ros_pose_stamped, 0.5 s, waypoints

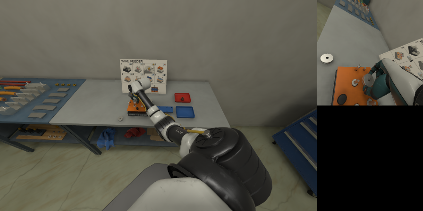R 616 -326 86, 0 0 -100, 98 18 0, 22, tips 16 22 124, 16 71 125, 6 45 63, -10 43 56, -22 42 51. Base. Head -43 47. Camera 52 -58 675, 50 -46 -73, -68 -74 0
pose: {position: {x: 0.6159, y: -0.3263, z: 0.0862}, orientation: {x: -0.639, y: -0.769, z: 0.000, w: 0.000}}
gripper: {position: 0.0217}
thumb: {thumb_x: 0.0158, thumb_y: 0.0216, thumb_z: 0.1242}
index: {index_x: 0.0157, index_y: 0.0713, index_z: 0.1255}
middle: {middle_x: 0.0064, middle_y: 0.0452, middle_z: 0.0629}
ring: {ring_x: -0.0099, ring_y: 0.0434, ring_z: 0.0556}
little: {little_x: -0.0218, little_y: 0.0418, little_z: 0.0512}
base: {forward: 0.0000, left: 0.0000, turn_left: 0.000}
head: {pan: -0.744, tilt: 0.820}

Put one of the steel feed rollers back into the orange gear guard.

pose: {position: {x: 0.6143, y: -0.3105, z: 0.1169}, orientation: {x: -0.639, y: -0.769, z: 0.000, w: 0.000}}
gripper: {position: 0.0268}
thumb: {thumb_x: 0.0152, thumb_y: 0.0181, thumb_z: 0.1242}
index: {index_x: 0.0156, index_y: 0.0755, index_z: 0.1255}
middle: {middle_x: 0.0064, middle_y: 0.0442, middle_z: 0.0679}
ring: {ring_x: -0.0099, ring_y: 0.0409, ring_z: 0.0586}
little: {little_x: -0.0218, little_y: 0.0413, little_z: 0.0532}
base: {forward: -0.0001, left: 0.0001, turn_left: 0.000}
